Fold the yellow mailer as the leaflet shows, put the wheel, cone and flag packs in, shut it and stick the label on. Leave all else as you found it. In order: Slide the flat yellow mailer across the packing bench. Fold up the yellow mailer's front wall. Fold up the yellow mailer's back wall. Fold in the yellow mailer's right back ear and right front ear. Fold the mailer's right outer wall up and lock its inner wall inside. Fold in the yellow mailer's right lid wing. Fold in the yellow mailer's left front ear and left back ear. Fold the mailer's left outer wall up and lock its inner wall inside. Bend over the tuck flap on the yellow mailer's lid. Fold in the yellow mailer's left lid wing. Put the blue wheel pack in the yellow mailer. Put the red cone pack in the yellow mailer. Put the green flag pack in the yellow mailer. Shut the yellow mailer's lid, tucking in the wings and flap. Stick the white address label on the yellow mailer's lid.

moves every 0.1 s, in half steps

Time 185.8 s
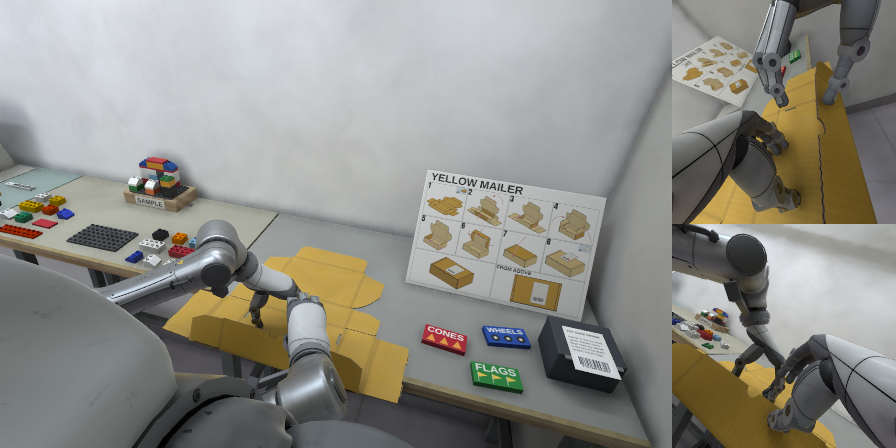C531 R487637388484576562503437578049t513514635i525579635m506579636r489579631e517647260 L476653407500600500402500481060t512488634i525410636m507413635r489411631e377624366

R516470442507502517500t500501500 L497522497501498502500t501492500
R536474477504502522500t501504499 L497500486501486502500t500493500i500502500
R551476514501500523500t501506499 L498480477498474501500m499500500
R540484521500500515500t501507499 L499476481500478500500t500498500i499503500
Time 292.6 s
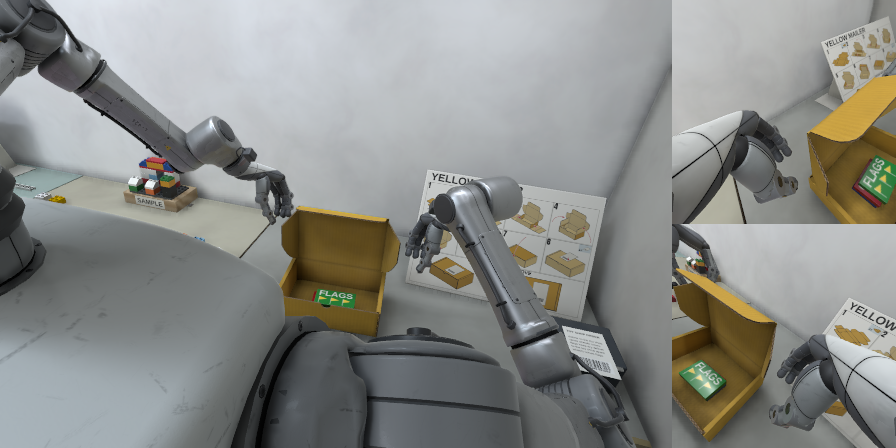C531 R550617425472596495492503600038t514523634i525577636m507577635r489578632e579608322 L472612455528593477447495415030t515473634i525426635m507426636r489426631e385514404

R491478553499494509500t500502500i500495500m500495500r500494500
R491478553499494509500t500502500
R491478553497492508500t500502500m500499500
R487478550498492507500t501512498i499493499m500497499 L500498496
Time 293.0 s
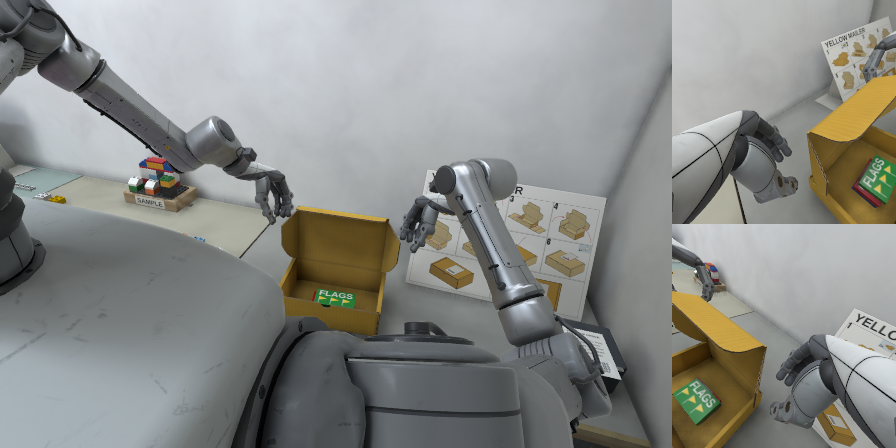C531 R548613436466594490486505599031t515527634i525573636m507574635r489574632e576602334 L472612455528593477447495415030t515473634i525426635m507426636r489426631e384514404

R478486530500496504500t500501500i500500499m500499500 L513498490
R464494508t500499500i500501500 L528498483
R459498495 L537496479
R459498495m500501500 L539496478
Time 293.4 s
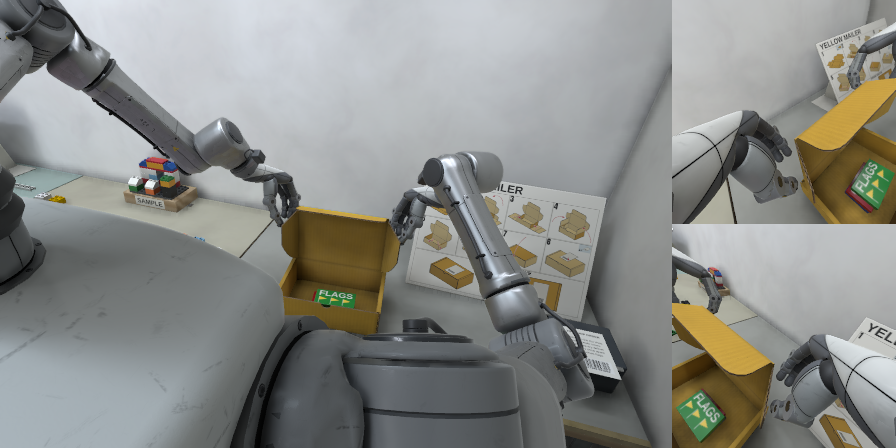C531 R541612438465593490486505599029t515528634i525573635m507573635r489574632e573600339 L478612452528593477447495415030t515473634i525426635m507426636r489426631e388513404

R457498495 L538498481
R459500495 L532502479
R471504481 L518506474t500499500
R483510468 L503510464
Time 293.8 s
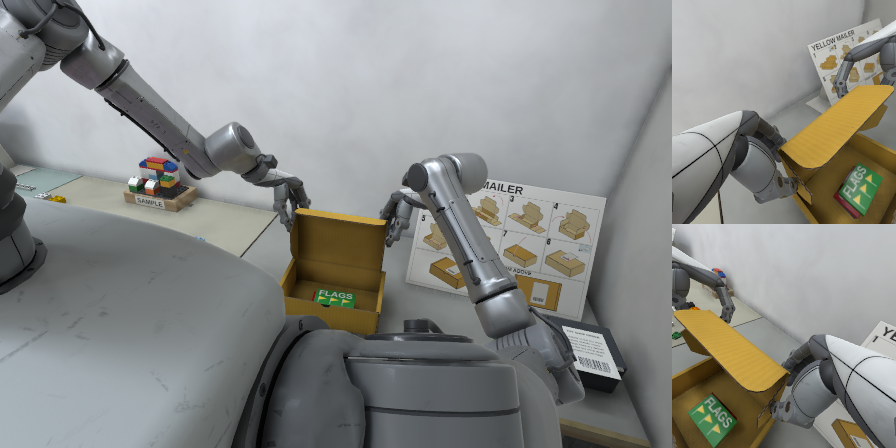C531 R534613436465593490486505599031t515527634i525574636m507574635r489574632e570603339 L483613447528593477447495415031t515474635i525426635m507426636r489426631e393511404

R490514459504500500500t500501500 L492514458504500499500e478518504
R490518459508500499500 L491516456507500497500e468528506
R490520459514500497500t500502501 L489522457514500497500e456544509
R491522461522500496500 L491524461522500496500t500498500
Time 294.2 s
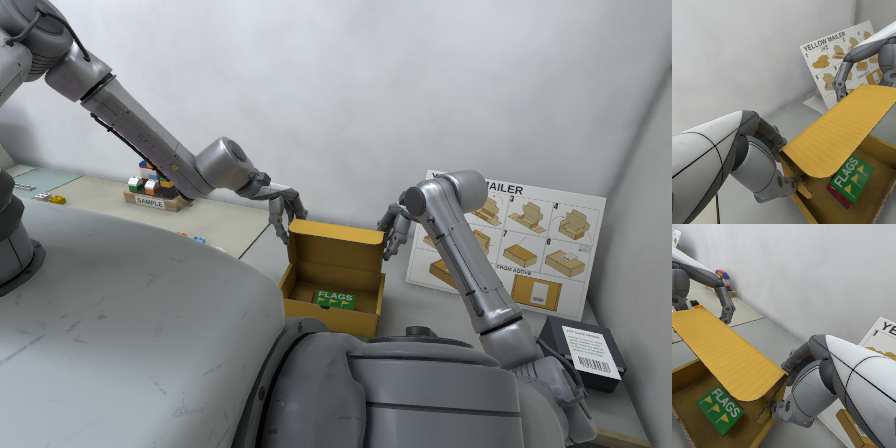C531 R533616429466594496486499599032t515527634i525574636m507574635r489574632e572610330 L482616440529594483447501415031t515473635i525426636m507426636r489426631e387515405

R491528461526500494500 L491528461526500494500t500498499
R492530462526500494500 L492528462526500494500e461572511
R492532464526498496500t500502499 L492532464526500494500i500502500e463582510
R494534468526498496500i500498500 L494534468526500494500e473584508
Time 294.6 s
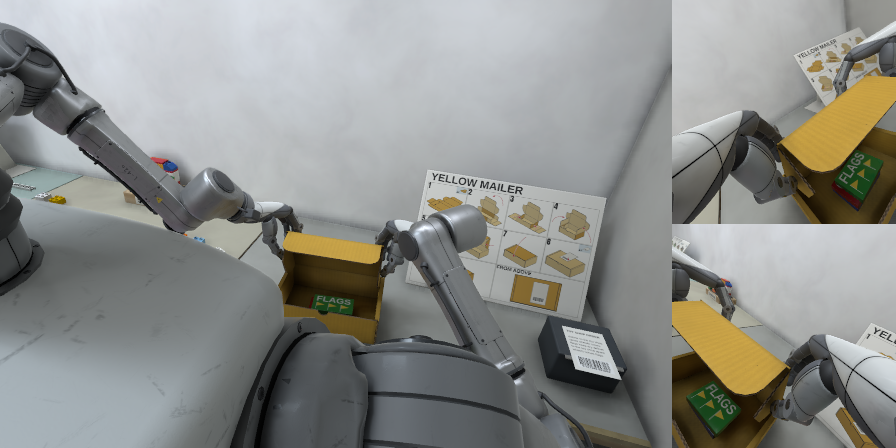C531 R532621423470594514485481597031t515528635i525575636m507574635r489574632e571620316 L480621434532595500448518417030t515472634i525425636m507426636r489426631e378529407

R493538471526500496500 L495538470528500493500e480578508
R494540474526500494500 L493540472528502493500i500503499
R495542476529500493500i500497499 L495542476530502495500t500499500
R495542481530500495500 L496542480530500495500
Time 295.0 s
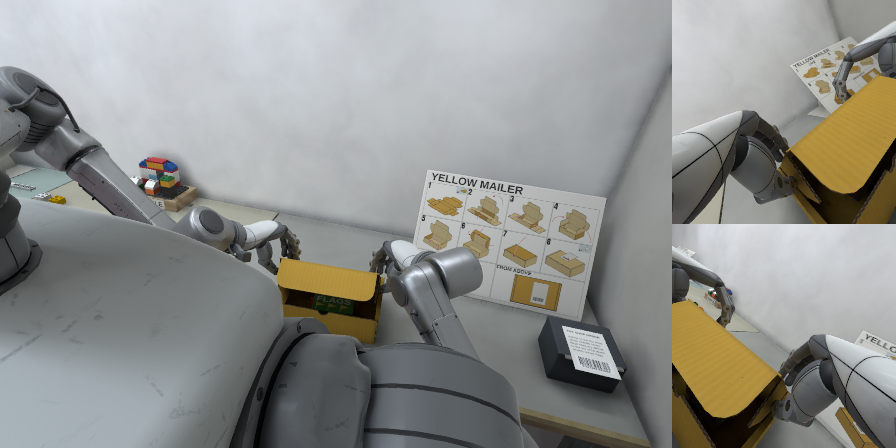C531 R531630418474590535484461591030t515528634i525574635m507574635r489574632e566629302 L479630429537591521449539424030t515472634i525426635m507426636r489426631e375544408

R497528486520500496500t500501499 L499528486519500495500
hold
L500504500t500499500
R501500502498500501500t500501500 L501500502498500501500
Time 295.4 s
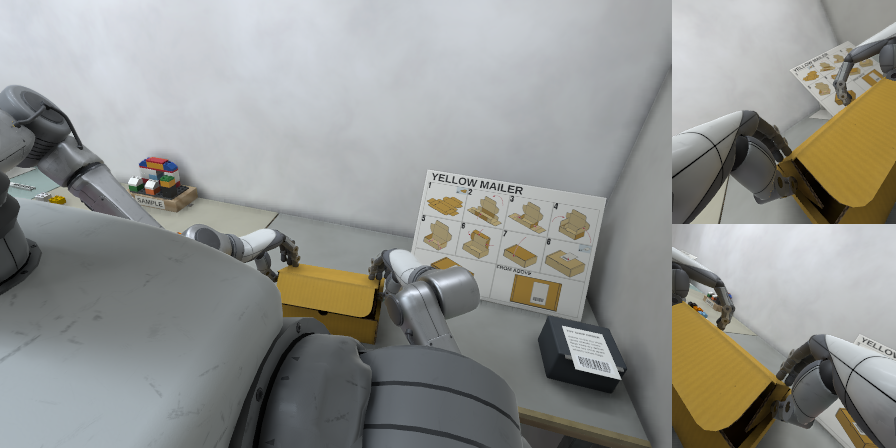C531 R530632417475588540483456588030t515527634i525573635m507574635r489574632e563632296 L479632428539588527450544426030t515473634i525427635m507426636r489426631e375551408

R502484510486500503500i499500500e501500508 L501484508486500503500i499502500e505464502
R505466517472500505500t500505500i500498500m500498500r500496500e527464569 L503466518472500507500t500498500
R511454523465500505500t500507499r500495500 L497454525469500508500
R526454522469500504500t500507499i500497500m500498500 L486454529471500507500i500501500
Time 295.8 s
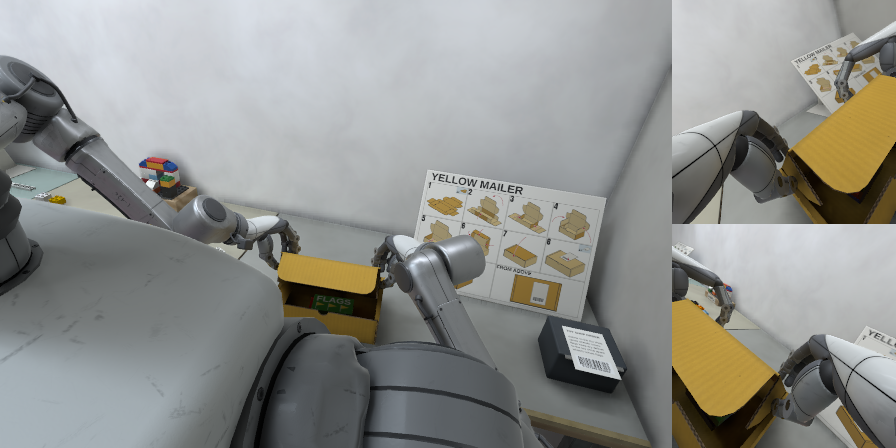C531 R532626420472593523485472595025t515531634i525572635m507572635r489570632e567627306 L479626432535593510448528419028t515472634i524428635m507426636r489426631e375540408

R550452519478500504500t500505499i499497499m500498499r500496500 L459452538478500504500
R570454515486500503500t499495501i500502500m500502500r500505500 L439454541486500501500t500501500i500499500
R552468507 L453470527492500501500
R520486503498500501500 L480488510
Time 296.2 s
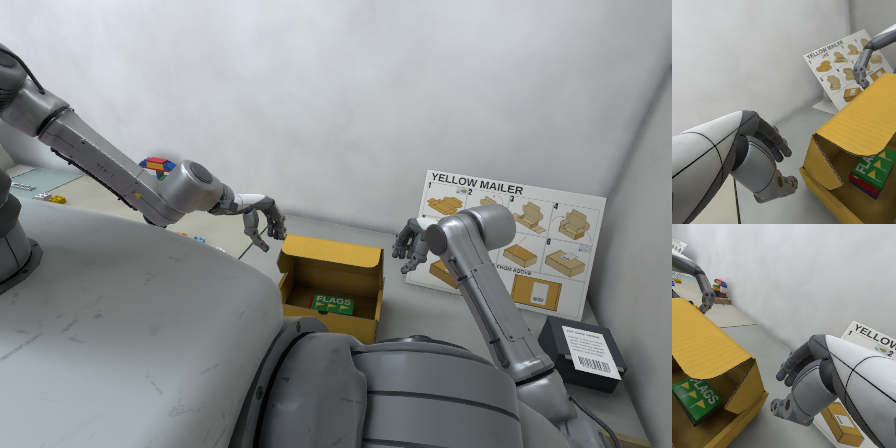C531 R543619423470594515485480597028t515529634i525573635m507574635r489573632e576616313 L470619438533594501447519417029t515472634i524427635m507426636r489426631e366530403

L498498501
R500498500
hold
hold
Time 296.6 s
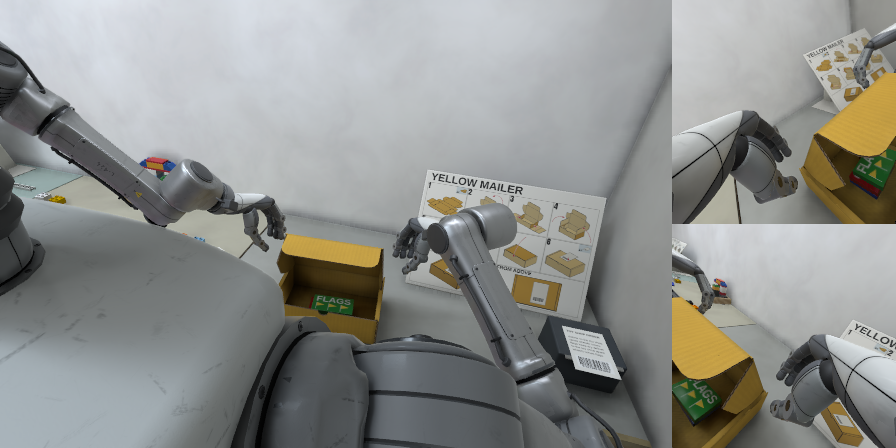C531 R543619423470594515485480597030t515528634i525573635m507574635r489574632e576616314 L470619438533594501447519417029t515472634i524427635m507426636r489426631e366529403

hold
hold
hold
R507512502499484496500 L492456480516498498500t499504500i501496500m500497500r500496500e487476490
R515524505499468492500 L491418461533496496500t499506500i501493500m500494500r500494500e480460482
